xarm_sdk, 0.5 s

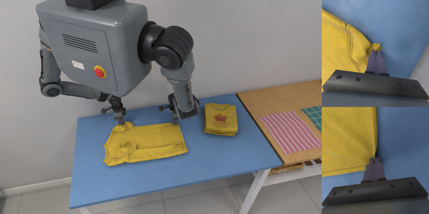R 385 -89 814, 1 0 -100, 77 64 1, 3. L 223 221 823, 0 0 -100, 82 57 0, 2. Base. Camera -519 -528 1895, 63 37 -68, 48 -88 -4
right.set_servo_cartesian([385.4, -88.5, 814.4, 179.7, 0.3, 129.7])
right.set_gripper_position(29)
left.set_servo_cartesian([223.1, 221.1, 822.8, 180.0, 0.2, 124.9])
left.set_gripper_position(21)
base.move(0.0, 0.0, 0.0)

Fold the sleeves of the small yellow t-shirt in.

right.set_servo_cartesian([382.3, -90.6, 812.4, 179.9, 0.3, 129.7])
right.set_gripper_position(20)
left.set_servo_cartesian([222.3, 220.3, 820.6, 180.0, 0.2, 124.9])
left.set_gripper_position(18)
base.move(-0.3, -0.1, 0.0)
